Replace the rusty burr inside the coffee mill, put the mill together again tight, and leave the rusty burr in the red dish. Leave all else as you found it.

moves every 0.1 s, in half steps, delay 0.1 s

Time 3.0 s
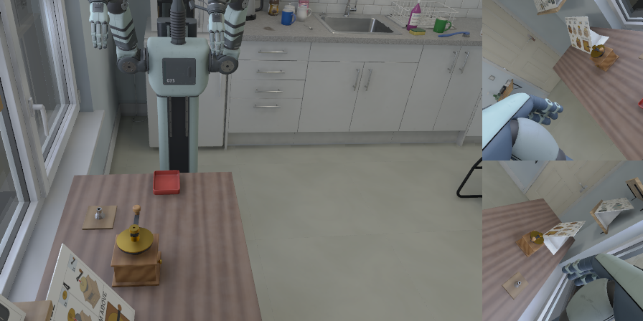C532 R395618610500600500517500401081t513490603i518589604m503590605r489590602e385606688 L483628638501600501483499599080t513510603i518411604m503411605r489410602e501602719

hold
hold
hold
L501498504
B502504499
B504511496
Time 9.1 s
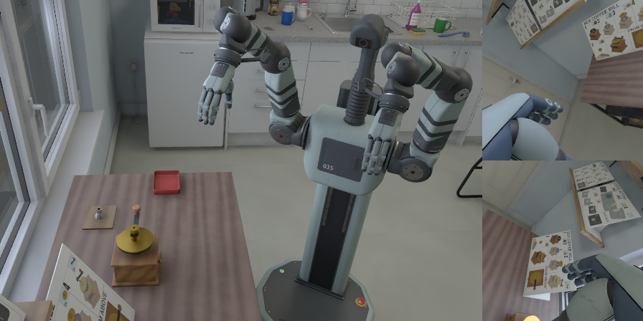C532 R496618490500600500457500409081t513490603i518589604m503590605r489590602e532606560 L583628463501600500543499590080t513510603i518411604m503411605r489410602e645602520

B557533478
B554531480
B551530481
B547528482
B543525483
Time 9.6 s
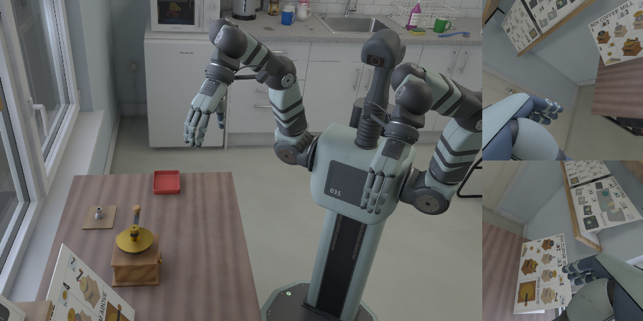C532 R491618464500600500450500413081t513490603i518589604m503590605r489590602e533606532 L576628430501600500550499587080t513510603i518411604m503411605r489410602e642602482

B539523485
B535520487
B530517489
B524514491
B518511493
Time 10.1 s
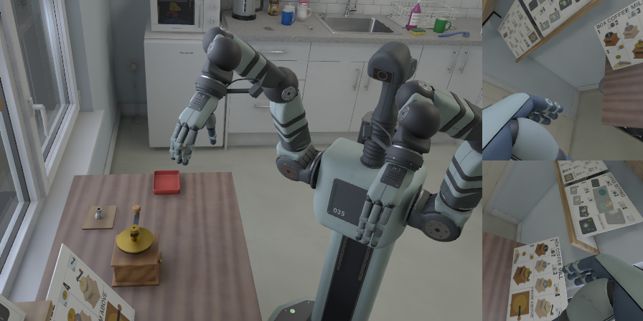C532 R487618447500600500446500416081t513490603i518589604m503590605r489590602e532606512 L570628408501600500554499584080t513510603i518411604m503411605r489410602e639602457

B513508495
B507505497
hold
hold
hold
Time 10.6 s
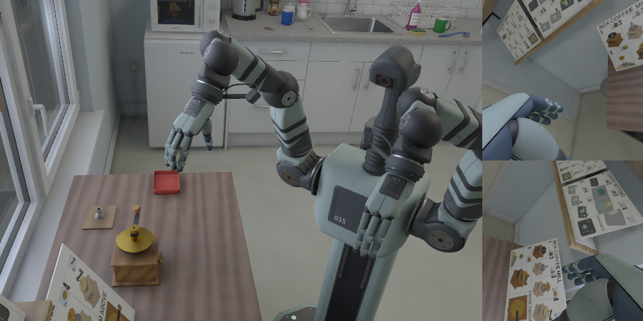C532 R486618442500600500444500417081t513490603i518589604m503590605r489590602e532606507 L568628402501600500556499583080t513510603i518411604m503411605r489410602e638602449

hold
hold
hold
hold
hold
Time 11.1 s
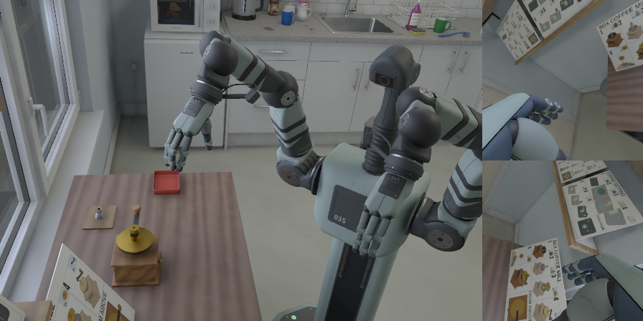C532 R486618443500600500444500417081t513490603i518589604m503590605r489590602e532606506 L568628402501600500556499583080t513510603i518411604m503411605r489410602e637602449

hold
Rr500499500
Ri501500500r500485501
Ri502500500m501500500r501459492
Rm502500500r502448467
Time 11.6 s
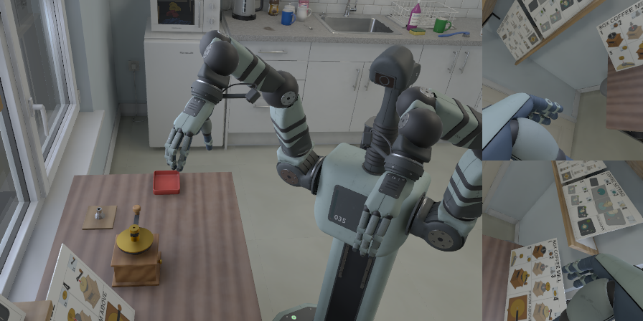C532 R486618443500600500444500417081t513490603i518589604m503590605r490580603e532606507 L568628402501600500556499583080t513510603i518411604m503411605r489410602e637602449

Rr502463457
Rr502485467
hold
Rr500499494
Rr500500496
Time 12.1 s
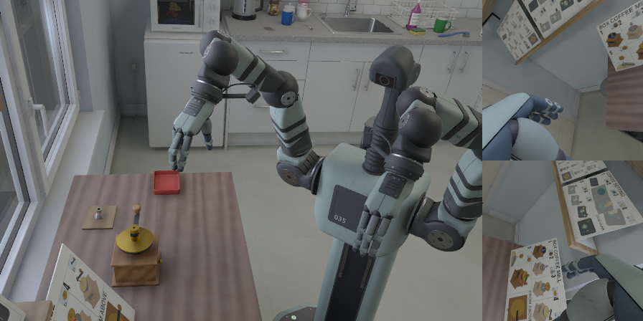C532 R486618443500600500444500417081t513489603i520589604m505590605r492533560e532606506 L568628403501600500556499583080t513510603i518411604m503411605r489410602e637602449

Rr500501497e510496503
Re519492508
Rr500500499e524490512
Re522490513
Re520492513
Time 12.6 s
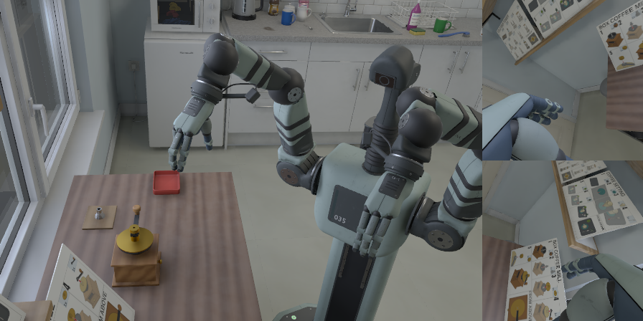C532 R486618443500600500444500417081t513489603i520589604m505590605r492534556e535605508 L568628403501600500556499583080t513510603i518411604m503411605r489410602e637602449

Ri500499501e515494514
R492516509500510500500t500504501i500494501m500496500
R478542521500524500500t500507501i500490501m500493500
R470564533500536500500t500510501i500489500m500490500e562500466
R463578541501544502500t500510500m500489500
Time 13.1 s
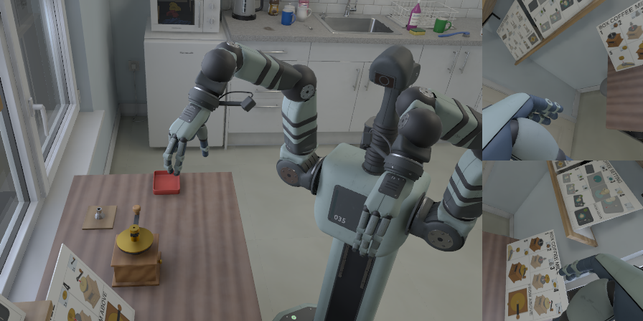C532 R482624445501600500435500424075t513495604i519580607m505584605r492534556e543603510 L568628403501600500556499583080t513510603i518411604m503411605r489410602e637602449

R458584544501548502500t500510500i500494499m500489500
R455586547500548503500t500511500m500489500
R453586548498550501500t500506500i500495500m500495500
R455586547500550500500t500505500i500495500m500495500e513512470
R455588547503550500500t501516498i500491499m500493498r500500499e498508481
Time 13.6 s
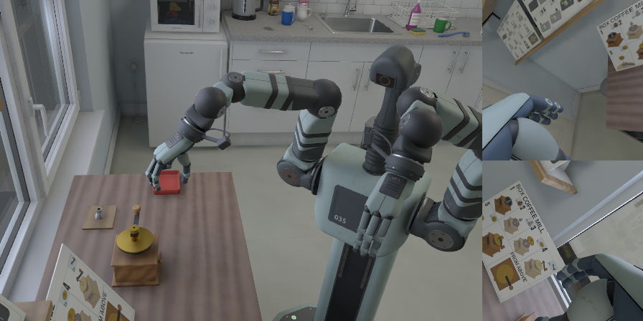C532 R470647457500600499408500460049t513509604i519571605m505570605r492534556e556606497 L568628402501600500556499583080t513510603i518411604m503411605r489410602e637602449

R456588548501550502500t500501500i500499500m500499500r499500500e486508481
R457588545501550502500t500508499i500496500m500496499e475512474
R457590545501548502500t499494501i500502501m500502501e463520465
R455590544500548500500e456526458
R455588544500550500500r501500500
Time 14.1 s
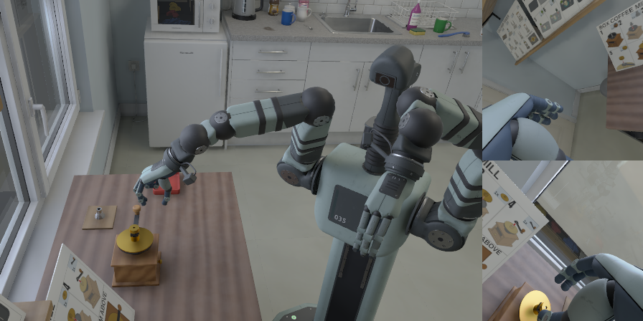C532 R458672469500600500400500504039t513515604i519566606m505566605r491534555e552609491 L568628402501600500556499583080t513510603i518411604m503411605r489410602e637602449

R455584544501548502500
R460580543501546502500
R467566535500538500500
R476548525500526500500
R486528515501516502500
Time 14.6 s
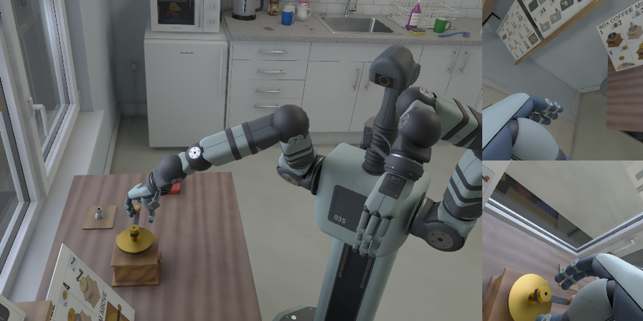C532 R446692479501600500410501543044t512511605i519567606m505567605r492534555e537617482 L568628402501600500556499583080t513510603i518411604m503411605r489410602e638602449

hold
hold
hold
hold
hold
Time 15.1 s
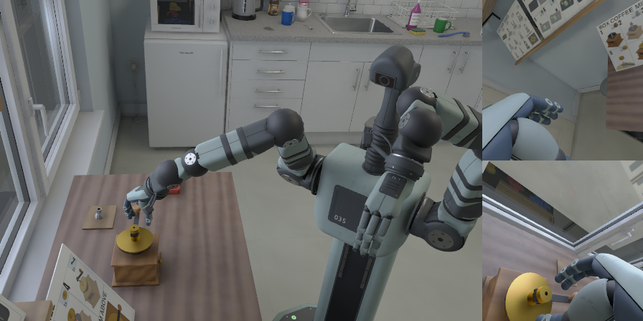C532 R445695480500600500412500548044t512511605i519567606m505567605r492534555e534619481 L568628403501600500556499583080t513510603i518411604m503411605r489410602e638602449

R504498502
hold
hold
hold
R489498516500514500500t500503500i500498500m500498500
R476498531500526500500m500499500
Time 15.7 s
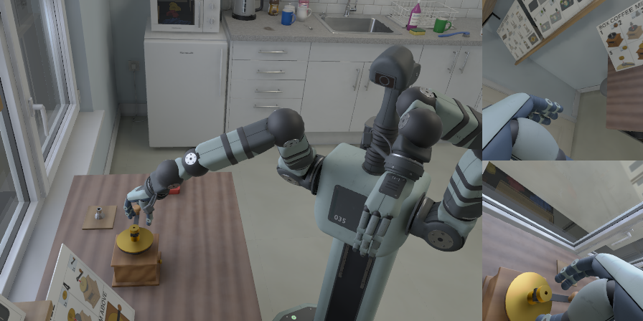C532 R446695481500600500412500548044t512511605i519567606m505567605r492534555e535619481 L568628403501600500556499583080t513510603i518411604m503411605r489410602e637602449

R469506539500532500500t501511498i500495499m500495499r500500499
R472516539498530501500t500502500i500497500m500497500r499500500
R484532525498520501500t501507499i500495499m500496499
R496542511t500497500i501500500m500500501r500500501
R502548503t500497500
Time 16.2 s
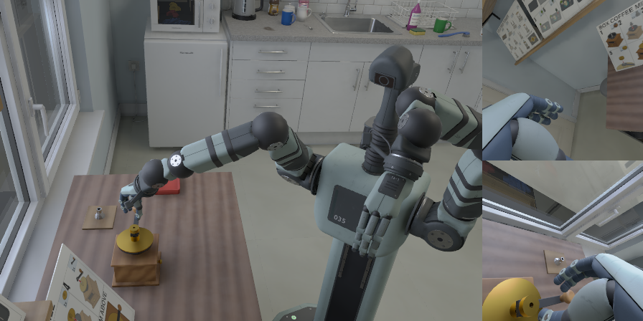C532 R439698489500600500426500567032t513518604i519563605m505563605r491534555e525623481 L568628403501600500556499583080t513510603i518411604m503411605r489410602e637602449

R503548500i500502500
R503542500
R503532500t500501500i500498500m500497499
R503518500500498500500t500505500i500495500m500494499
Rt500509500i500491500m500491500
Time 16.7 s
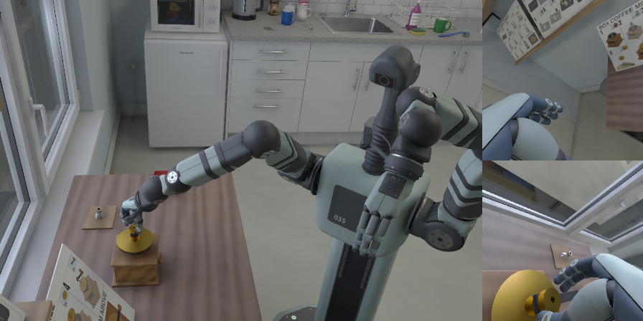C532 R439710489500600500426500567035t513515604i520563605m505563606r492534556e521627479 L568628402501600500556499583080t513510603i518411604m503411605r489410602e638602449

R503498500500498500500t500511500i500490500m500490500
Rt500502500i500501500m500501500r500500499
Rt501509497i499500499m500500498r500500498
Rt501518494i499495498m500495497r500500497
Rt502522492i499492497m500492496
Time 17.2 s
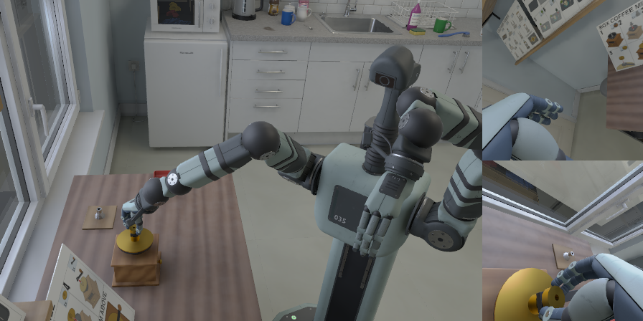C532 R439711488500600500425500566024t513521605i520557605m505557605r492534555e521627479 L568628402501600500556499583080t513510603i518411604m503411605r489410602e638602449

R501498504500498500500t501520493r500500498
Rt501522492i499490497m499490496r500500498
Rm499490497r500500498
Rr500500498
Rr500500498
hold
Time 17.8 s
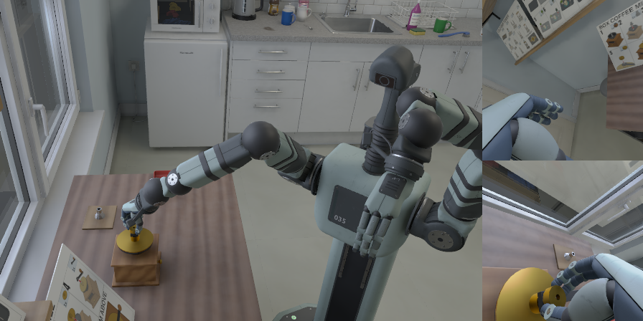C532 R439711488500600500424501565019t514523604i520555604m504555604r492534550e521627479 L568628402501600500556499583080t513510603i518411604m503411605r489410602e638602449

Rr500501498
Re493498508
Re487490520
Re482486529
R501498504500496500500r500501499e480486530
R502498506500468500500e491480532
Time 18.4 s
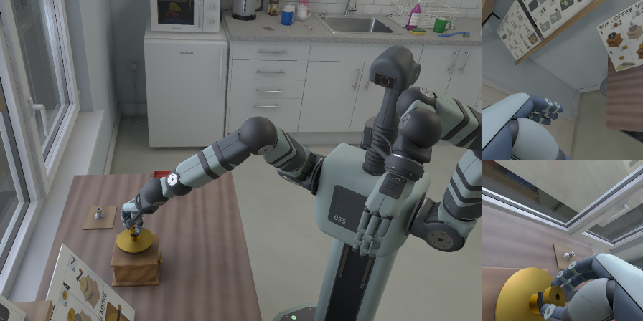C532 R439711488500600500424501566019t514523604i520555604m504555604r492535548e519625483 L568628402501600500556499583080t513510603i518411604m503411605r489410602e638602449

R502498506500436500500
R502498506500412500500
R502500506500402500500
R503500508499398498500
R503500508499396498500
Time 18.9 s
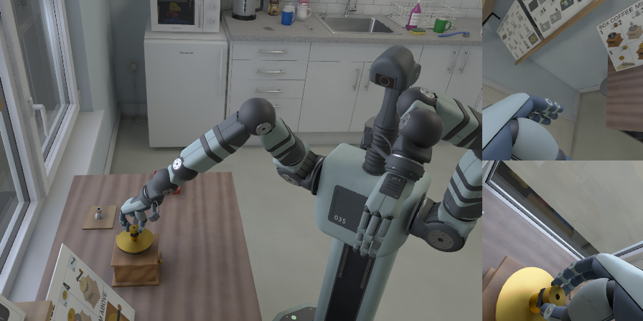C532 R439711488500600500401500512019t514523604i520555604m504555604r492536547e518618495 L568628402501600500556499583080t513510603i518411604m503411605r489410602e638602449

R502500506499396498500
R502500506500396500500t498521493i498489497r500501499
R502500506500396500500
R502502506499396498500
R500502507499396498500
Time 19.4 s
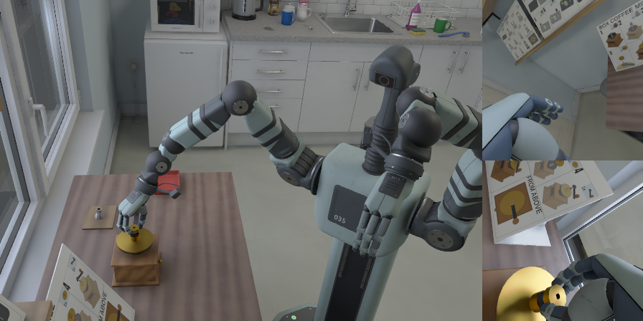C532 R439711488500600501433501426019t514524604i520556605m504555604r492536547e506618516 L568628403501600500556499583080t513510603i518411604m503411605r489410602e637602449

R500502507499396498500
R501502504499396498500
R502502503499396498500
R501502504500404500500
R499504506501414502500e456600525
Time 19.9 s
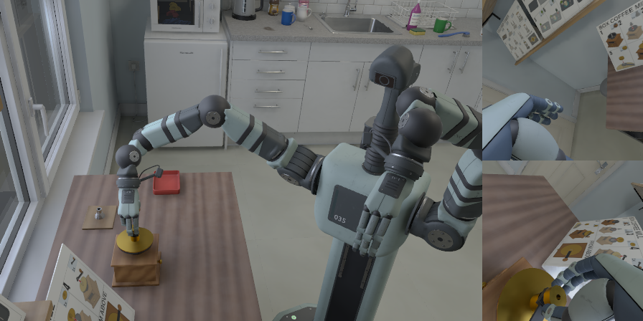C532 R439711489501600500521500402019t513523604i519555605m504555604r492537546e489638529 L568628403501600500556499583080t513510603i518411604m503411605r489410602e637602449

R498502507501418502500e472578506
R499500506502410499500e476570475
R499500506500402497500
R499502506499400498500m501488496e491550419
R502500503499412498500t500512496i499493498m501492497e501528424
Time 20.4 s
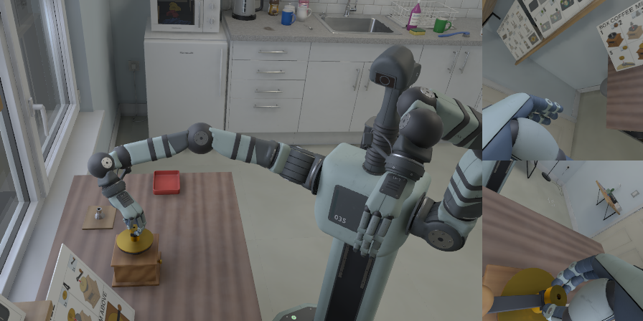C532 R438711489499600501587501450019t512525604i520556605m504557605r492537546e481659526 L568628402501600500556499583080t513510603i518411604m503411605r489410602e637602449

R504500502499446498500t501501500i500498500m500498500
R502500503500476500500t501499500i500501500m499500500e502504473
R502500503501498502500 L502498503
R502498503501522502500t501499500i500501500m500500499
R502500503501556502500i500501500e503464540
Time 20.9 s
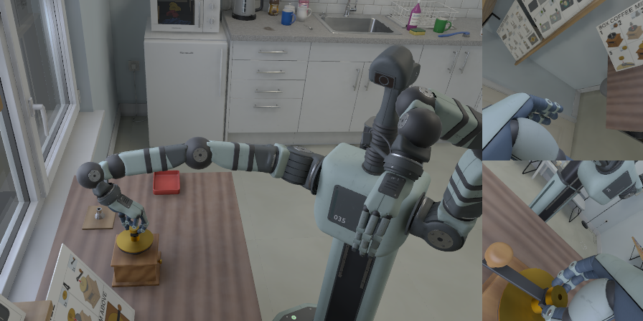C532 R438711489500600500600500490022t512523604i520557605m504559605r492537546e482661516 L568628403501600500556499583080t513510603i518411604m503411605r489410602e638602449

R504498502501584502500t500496500i500504500m500503500
R504498502501598502500t500494500i500506500m500503500r500498503
R504498499498604501500i500506500m500503500r500497505
R504498499498604501500i500503500m501502500r500498506
R504496499500604500500i500499500m501500500r500499505
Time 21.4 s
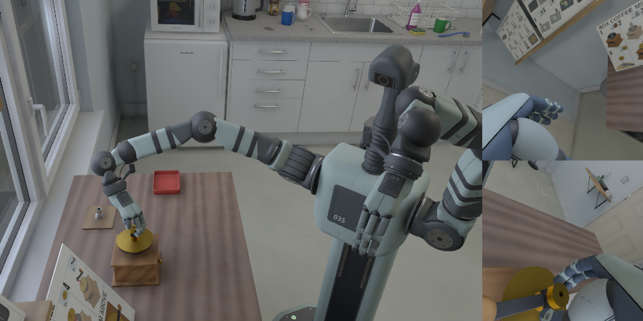C532 R438711489500600500567500426033t512518604i520563605m504563605r492535549e485647532 L567628403501600500556499583080t513510603i518411604m503411605r489410602e638602449

R504496499501602502500m500498500r500500504
R504498499501602502500m500498500
R503498500501602502500e542448523
R501498502502602503500r500500501e544434479
R500496500501604504500e545426433
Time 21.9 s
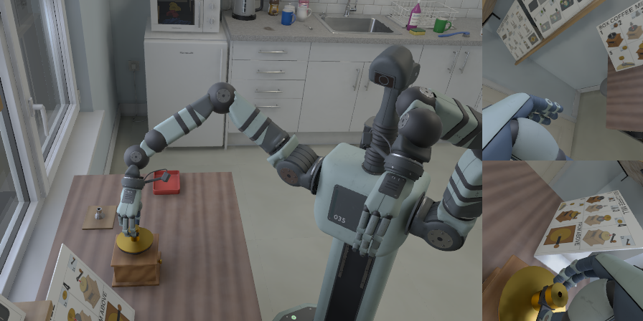C532 R439711489501600500477501403033t512517604i520562605m505562605r492534555e497631546 L568628403501600500556499583080t513510603i518411604m503411605r489410602e637602449

R502496499500604503500e546430395
R503496498500602503500e547446367
R503496498500602503500e544468372
R502496499498604501500
R500496500498604501500
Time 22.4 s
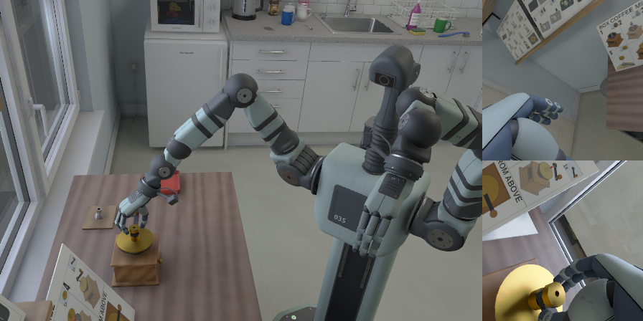C532 R439711489500600501407501462033t512517604i520562605m505562605r492534556e509615520 L568628402501600500556499583080t513510603i518411604m503411605r489410602e637602449

R500496500500604503500
R502498499501602502500t501502500i500497500m500497500
R503498498501596502500t501505500i500494500m500494500
R504498499498578501500t500508500i500491500m500491500
R504498499498542501500t500502501i500495500m500495500
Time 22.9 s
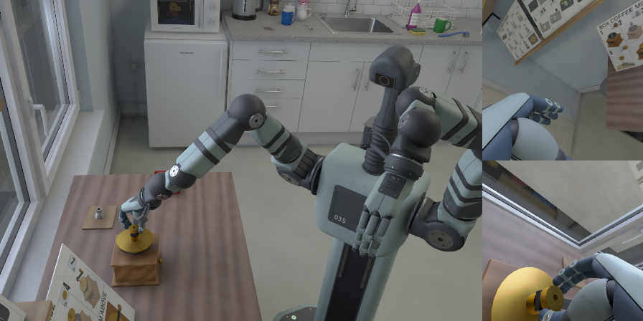C532 R438711489500600500415500552029t512518604i520560605m505559605r492534556e513620497 L568628402501600500556499583080t513510603i518411604m503411605r489410602e637602449

Rt501497500i500495500m500495500
Rt502503499i500498499m500499499
R501498502t502514497i499494498m500495498r500500498
R501498502500488500500t502518496i499493498m500494497
R501498502500456500500t502515496r500500497
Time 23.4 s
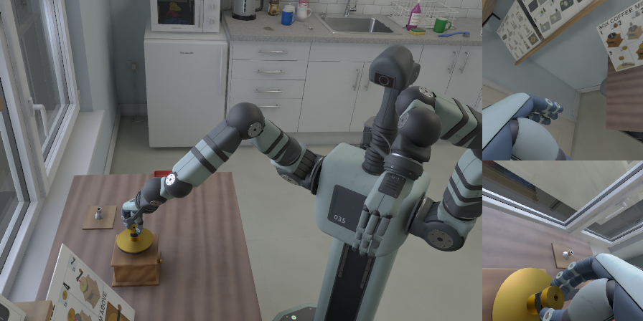C532 R439711489500600499426500567021t512520604i520554605m505553605r492534555e512623494 L568628403501600500556499583080t513510603i518411604m503411605r489410602e637602449

R501498502500424500500t502516496i499492498m500494498
R500498503499406498500r500500498
R501498502499400498500i498491497r500500498
R501500502500398500500t500517495m499493497r500500498
R503500500500396500500r500500498
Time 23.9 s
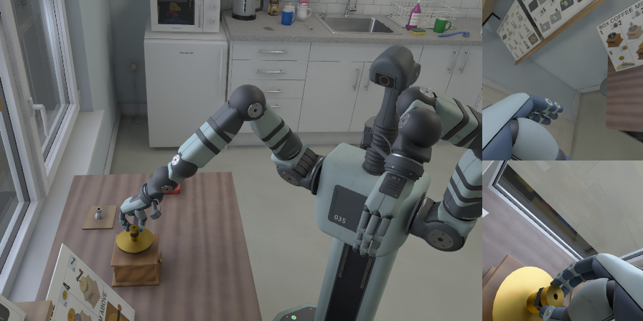C532 R438711489501600500400501506019t514521604i520554605m506552605r492534552e512616508 L568628403501600500556499583080t513510603i518411604m503411605r489410602e637602449

R503500500499396498500m500494497r500500498
R501500502499396498500i499490497r500501498e461526562
R504500502499396498500e457536535
R504500502500396497500
R504500502500396497500t499515496r500501499
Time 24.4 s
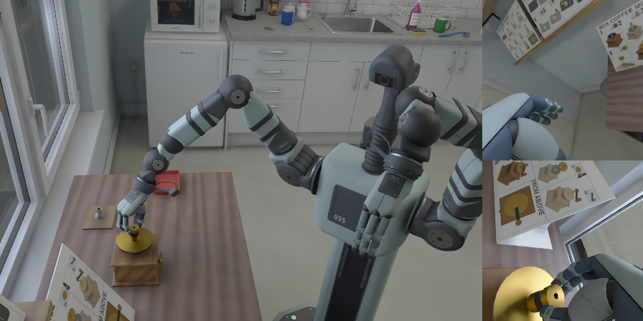C532 R438711489500600500437500422019t513522604i520555605m506553604r492535549e504619526 L568628403501600500556499583080t513510603i518411604m503411605r489410602e637602449

R504500502499396498500
R506500501499396498500
R506500501500396500500
R504500502502402499500
R502500503502406499500e458598494
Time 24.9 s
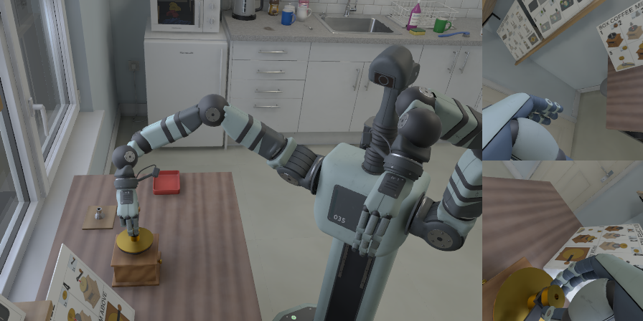C532 R438711488500600500529500404019t512522604i520554605m506553604r492536548e489639532 L567628403501600500556499583080t513510603i518411604m503411605r489410602e638602449

R502500506500404500500
R504498505499400498500
R502498506500400497500e487566420
R504500505500408497500t501510497i499492498m499494498e499538418
R506498501502440499500t500502499i500497499m500498499
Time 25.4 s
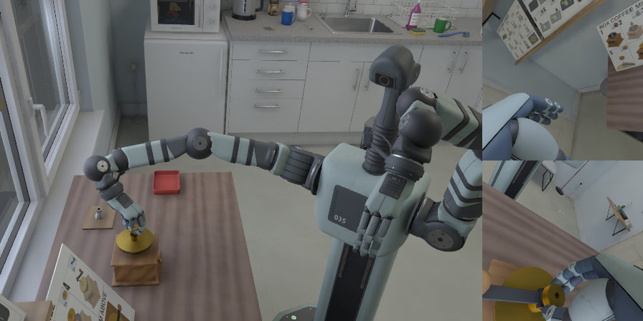C532 R438711488499600500593501464019t511524604i520556606m506554605r492536548e481661522 L568628402501600500556499583080t513510603i518411604m503411605r489410602e638602449

R504498502502474499500t501499500i500500499m500499500
R502498503500496500500t501499500i500501500m501500500e503496490
R502498503501516502500t501499500m501500500e503478508
R504498502501550502500t500499500i500501500m500500499
R504500502501582502500t500496500i500503500m500502499
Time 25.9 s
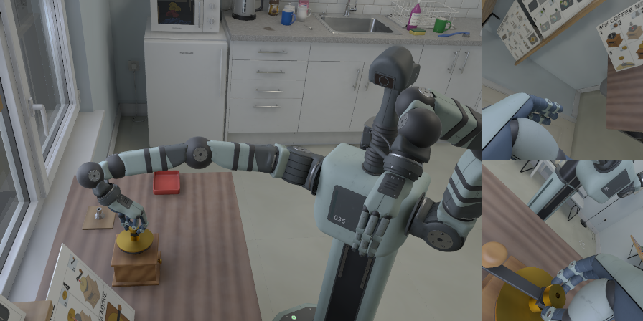C532 R438711489500600499599500487023t512522604i521558606m506557605r492536548e482661516 L568628403501600500556499583080t513510603i518411604m503411605r489410602e637602449

R504500502501598502500t501494500i499506499m500505499r500499503
R504498499503604500500t501496501i499504500m500505500r500499504
R504496499502606499500t501498500m499504500r500498505
R504496499500604500500m499501500r500499505
R506498501501604502500i500499500m500499500e542442566
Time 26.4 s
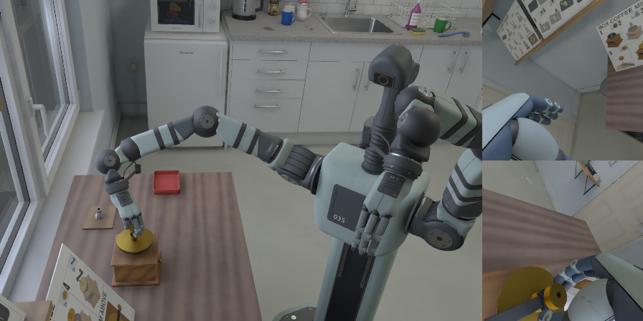C532 R438711489500600501555500417034t512516605i520563605m506563605r492534551e487644535 L567628403501600500556499583080t513510603i518411604m503411605r489410602e638602449

R504498502501604502500
R502498503502602503500r500500501e544448529
R501498502502602503500e546432481
R502496499500602503500e546426438
R502496499500604503500e546430402
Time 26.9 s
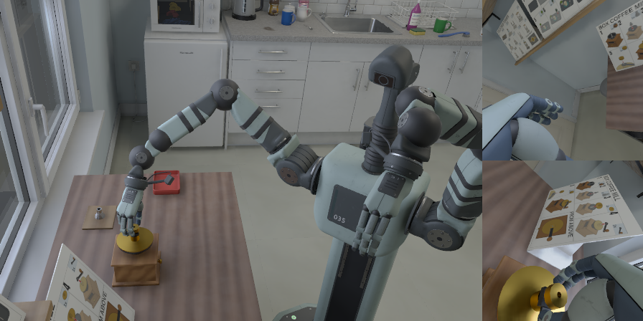C532 R438711489501600501463501407033t512517604i520562605m506562605r492534555e499628544 L568628403501600500556499583080t513510603i518411604m503411605r489410602e637602449

R502496499500604503500e544444386
R502496499500604503500
R501496502500602503500
R501496502500602503500
R500496500498604501500
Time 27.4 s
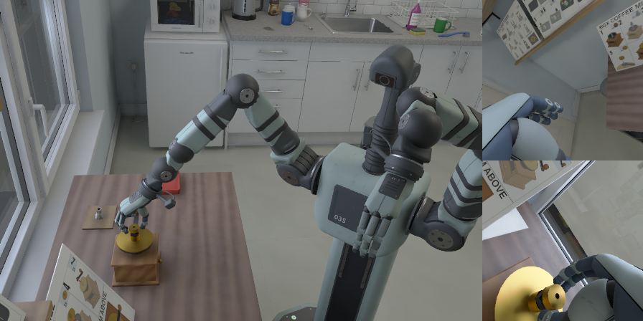C532 R438711489501600500403501477033t512517604i520562605m506562605r492534555e510615518 L568628402501600500556499583080t513510603i518411604m503411605r489410602e637602449

R502498499500604500500t500501501i500498500m500499501
R502498499501598502500t500505501i500494500m500495501
R504498499501584502500t500508500i500491500m500492500
R504498499498550501500t500506500i500495500m500494500
Rt500500499i500494500m500494500
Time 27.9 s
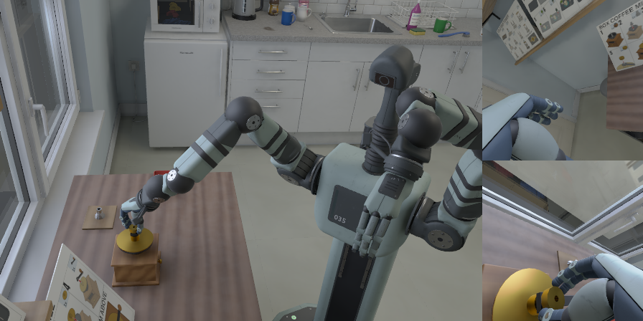C532 R438711489500600500421500562025t512519605i520557605m506558606r492534555e511622497 L568628402501600500556499583080t513510603i518411604m503411605r489410602e637602449

Rt501504499i500497499m500498499
Rt502511497i499495498m499496498r500500499
R503498500502492499500t503519495i499493497m499495497r500500497
R501498502502462499500t503520495i498492498m500494498
R501496502500430500500t502518495m500494498
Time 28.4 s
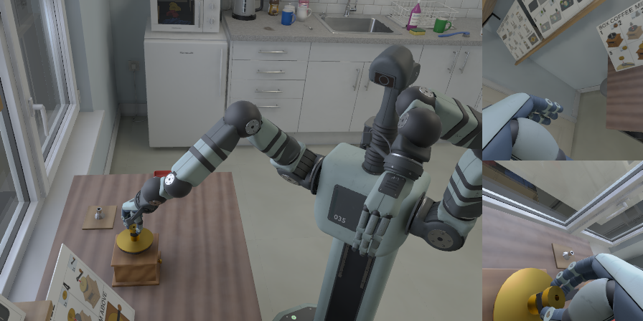C532 R439711489501600500425501566020t512521604i520554605m505554605r492534554e510623496 L568628403501600500556499583080t513510603i518411604m503411605r489410602e638602449

R501498502498408501500r500500498
R501498502497400500500i499490497r500500498
R501498502499396498500r500500498
R501500502499396498500
R503500500499396498500r500500498e475512579
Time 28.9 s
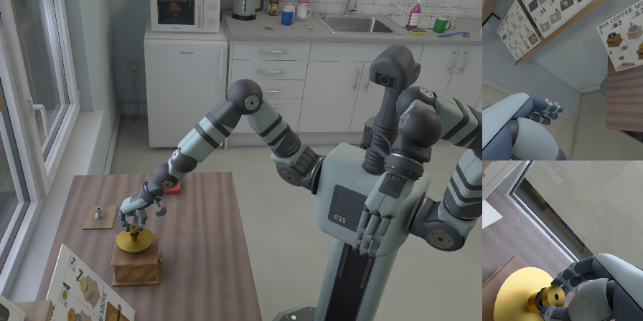C532 R438711489501600500400501491019t513522604i520555606m505554605r492534551e510615515 L568628403501600500556499583080t513510603i518411604m503411605r489410602e637602449

R503500500499396498500e470522550
R503500500500394500500e461532525
R503500500500394500500r500501499
R503500500499396498500
R504500502498396497500
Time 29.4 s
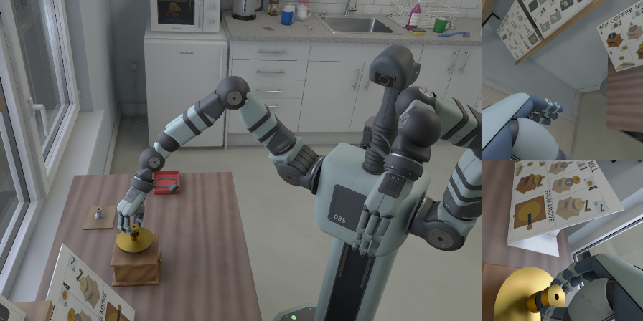C532 R438711489500600501450501413019t513522604i520555605m505554605r492534549e502621528 L568628402501600500556499583080t513510603i518411604m503411605r489410602e637602449

R506500501499396498500t501517495r500501499
R506500501500396500500
R506500501502400499500
R504500502502404499500e453602498
R502500503500404500500e466590478
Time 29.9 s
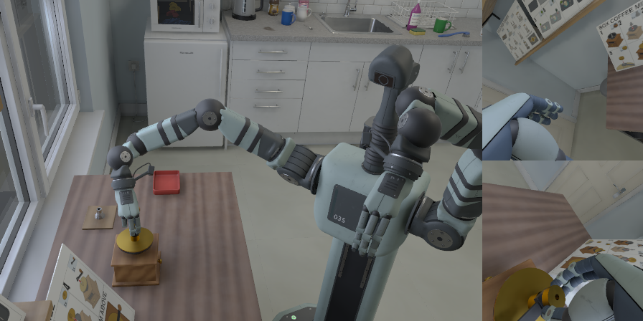C532 R438710488500600500543501410019t512522604i520555605m505553605r492535547e487643533 L567628403501600500556499583080t513510603i518411604m503411605r489410602e638602449

R502498503499402498500
R502498503500400497500
R502498503500404497500t500512497i499491498m500495498r500501499e496546418
R504498502500432497500t500504499i499496499m500497499r500501500
R507498502502466499500t501499500i500499500m500499500r500499500e503506468
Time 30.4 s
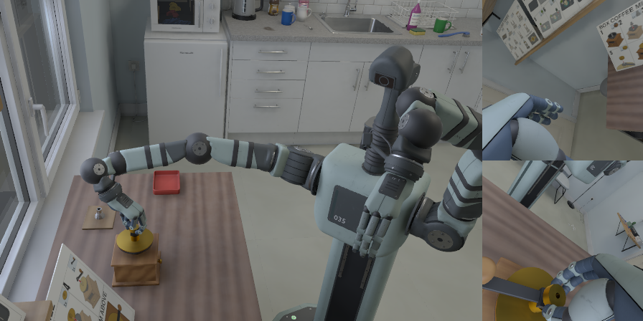C532 R438711489500600500597500478019t511524604i520557606m505556605r492536547e481662519 L568628402501600500556499583080t513510603i518411604m503411605r489410602e637602449

R505498504501494502500t501499500i500500499r500499501
R504498502501512502500t501499500i500501500m500500499e502484503
R504500502501544502500t501499500m500500499
R504498502501576502500t501497500i500502500m500502499
R504498502501596502500t501494500i500505500m500506500r500500502
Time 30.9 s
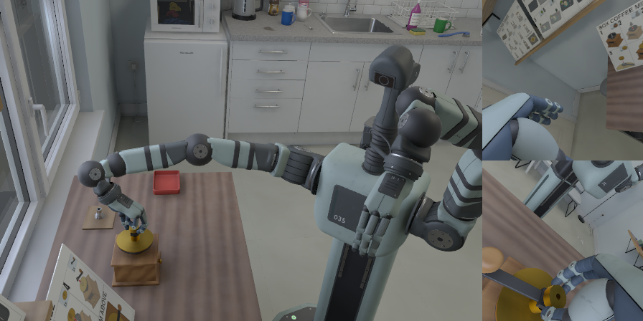C532 R438711489500600500598500479024t511521604i520558606m505557605r492535548e482659519 L568628402501600500556499583080t513510603i518411604m503411605r489410602e638602449

R504498499500604500500r500499504
R506498498500604500500t500497500m501504500r500499505
R504498499500604500500i499500500m501501500r500499505
R504498499501604502500m500499500e544440565
R503498500501602502500r500500502
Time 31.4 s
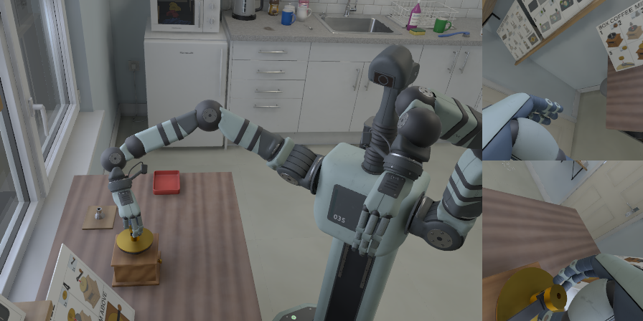C532 R438711489500600500542500409034t512516604i520563606m505563605r492534553e489641537 L568628403501600500556499583080t513510603i518411604m503411605r489410602e638602449

R504498502501602502500m500499500e542450536
R501496502501602502500r500500501e545436493
R501496502501604502500e546426448
R502496499500602503500e547428407
R502496499500602503500e546440385
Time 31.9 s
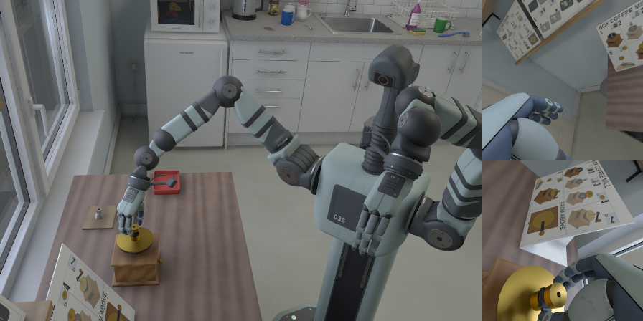C532 R438711489501600501449501414034t512516604i520562606m505562605r492534555e501624541 L568628403501600500556499583080t513510603i518411604m503411605r489410602e637602449

R502496499500604503500
R502496499500604503500
R501498502500602503500
R501498502501602502500
R502496499501604502500t500501500i500497499m500499500
